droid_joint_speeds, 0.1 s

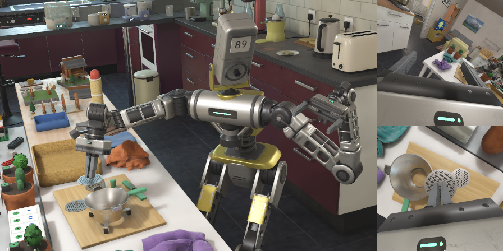R joints 80 37 -52 78 -118 100 28, 594 -265 147, 37 1 -93, 2 -100 0, 6. L joints 5 52 73 136 -87 88 22, 310 396 326, 96 -24 -12, -20 -94 27, 110. Torso joints 242. Base. Camera 1752 764 878, -82 -46 -36, -47 88 -5

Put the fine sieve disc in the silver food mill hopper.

[0.15, -0.57, -0.18, -0.41, -0.17, -0.08, 0.19, 1.00, 0.00, 0.00, 0.00, 0.00, 0.00, 0.00, 0.00, 0.00, 0.000, 0.000, 0.000, 0.00]
